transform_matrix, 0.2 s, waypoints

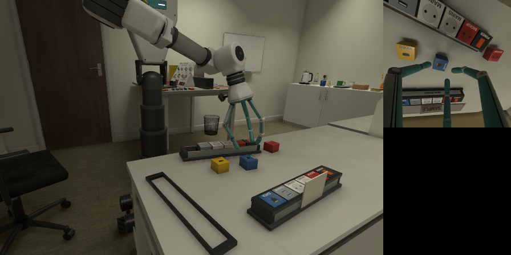R 479 212 93, 25 22 -94, 23 93 28, 50, tips 0 -54 199, 17 10 200, -17 10 200. Camera 965 -264 337, -85 43 -29, 44 90 2
matrix: -0.941 0.231 0.246 0.479 0.287 0.932 0.222 0.212 -0.178 0.280 -0.944 0.093; gripper: 0.050; thumb: 0.000 -0.054 0.199; index: 0.017 0.010 0.200; middle: -0.017 0.010 0.200

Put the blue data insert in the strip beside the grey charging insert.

matrix: -0.969 0.108 0.223 0.491 0.155 0.967 0.205 0.222 -0.194 0.233 -0.953 0.090; middle: -0.018 0.010 0.200
